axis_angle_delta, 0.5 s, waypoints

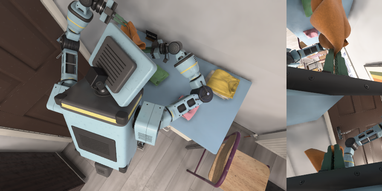R 498 -72 1059, -3 95 -31, -100 -2 6, 3. L 521 24 1223, 2 -79 -61, 77 -38 51, 5. Base. Camera -52 -324 1746, 34 21 -92, 30 -95 -10

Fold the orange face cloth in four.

right position: 1.9 -1.0 4.2; rotation: -0.81 -0.48 -0.35 19.3; gripper: 0.5
left position: 3.4 1.7 -1.4; rotation: 0.02 0.05 1.00 10.7; gripper: 0.5
base: 0.0 0.0 0.0
